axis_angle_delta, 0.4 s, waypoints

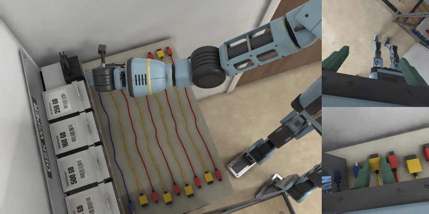R 408 -705 16, -23 -54 -81, -92 39 0, 23. L 292 200 384, 0 0 -100, 0 -100 0, 110. Camera 599 -167 1030, -23 -27 -93, -75 66 0

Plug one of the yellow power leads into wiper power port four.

right position: 0.0 0.0 1.5; rotation: 0.38 0.01 -0.93 0.4; gripper: 0.0
left position: 0.1 -0.1 0.0; rotation: 0.93 -0.04 -0.37 0.2
